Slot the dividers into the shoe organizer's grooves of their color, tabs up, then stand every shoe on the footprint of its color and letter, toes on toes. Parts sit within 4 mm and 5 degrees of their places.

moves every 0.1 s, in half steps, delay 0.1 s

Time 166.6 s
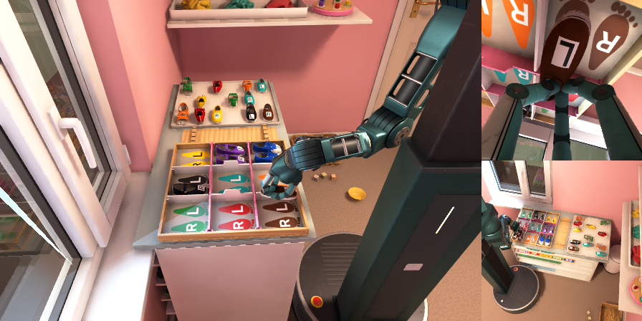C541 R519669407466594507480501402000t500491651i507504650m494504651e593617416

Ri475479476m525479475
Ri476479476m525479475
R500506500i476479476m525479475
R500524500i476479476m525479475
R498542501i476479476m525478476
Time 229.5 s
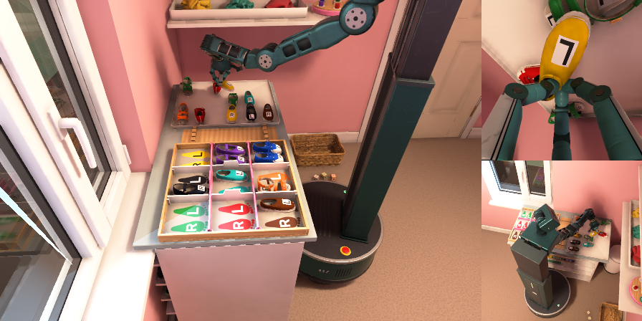C541 R468669590485595528421505439000t500490651i506503652m495503651e523618535

B501500563
R500500497500498500500 B501500571
B500500576
B500500580
B500500581
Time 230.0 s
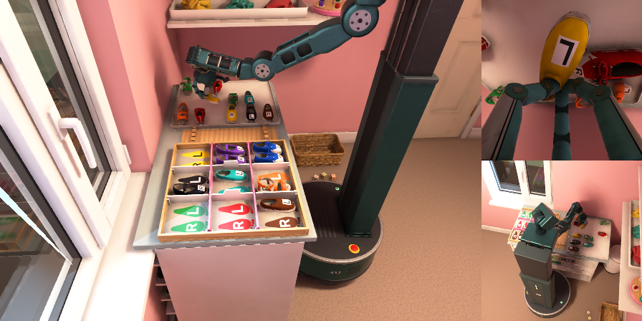C541 R451669555479595523438505422000t500490651i506503652m495503651e517618515

B501500580
B500500577
B500500572
B500500565
B501500557
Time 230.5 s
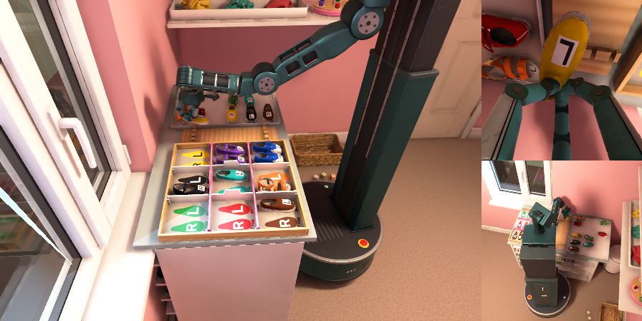C541 R442669509473595517462505408000t500490651i506503652m495503651e517618489

B500500546
R498500501 B500500535
R500500503 B500500521
B500500509
R500500506
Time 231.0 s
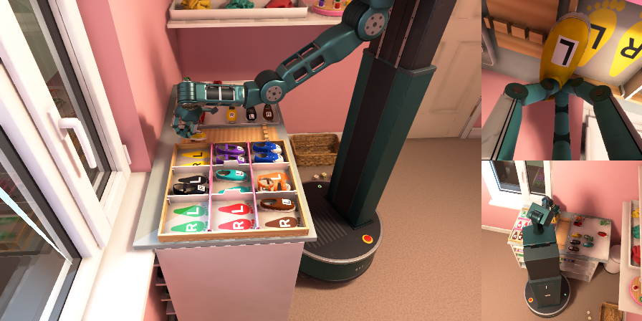C541 R443669483471595512476505403000t500490651i506503652m495503651e520618475

hold
hold
hold
hold
R501496492
R503494482500498500500
